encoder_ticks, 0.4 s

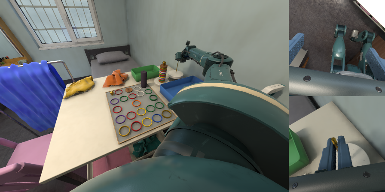R joints 85 84 -91 37 -87 31 2, 402 -899 183, 54 -62 -57, -75 -66 1, 6. L joints -18 136 45 112 136 -89 47, 351 224 344, 0 0 -100, 0 -100 0, 110. Torso joints 353. Base. Head -50 41. Camera 85 -66 489, 49 -58 -65, -76 -65 0
3012,3005,1013,2467,1053,2395,2067,6,1839,3592,2564,3321,3600,1037,2584,110,353,0,0,2048,1482,2512

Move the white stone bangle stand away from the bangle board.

3114,3014,1078,2485,925,2494,2073,0,1841,3589,2563,3323,3598,1037,2584,110,353,0,0,2048,1483,2511
